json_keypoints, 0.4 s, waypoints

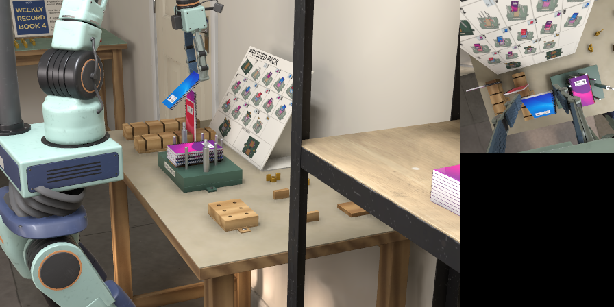R 479 275 246, 14 -1 -99, -13 -99 -1, 78. Camera -421 -1491 662, 47 82 -32, 87 -49 0
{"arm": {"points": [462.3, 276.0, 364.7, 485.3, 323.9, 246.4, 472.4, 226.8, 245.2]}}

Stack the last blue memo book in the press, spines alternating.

{"arm": {"points": [501.8, 154.6, 307.3, 472.2, 206.0, 193.3, 459.8, 114.7, 192.6]}}
